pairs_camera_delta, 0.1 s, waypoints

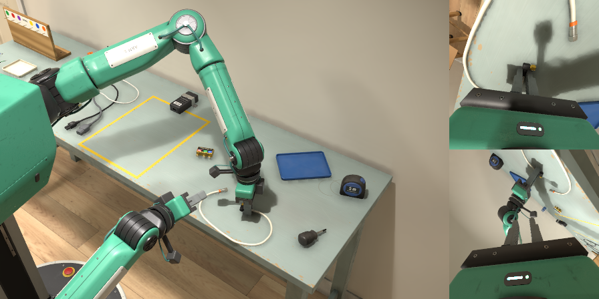R -67 120 1164, 57 -27 78, -64 44 62, 24. L 70 171 1379, 5 77 63, 24 -62 74, 8. Camera 1836, -1 -76 -65

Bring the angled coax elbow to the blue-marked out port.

R: position x=+5 y=-3 z=+11 rotation rx=-2.2 ry=+0.1 rz=-3.8 | L: position x=+0 y=-8 z=-7 grip=-8
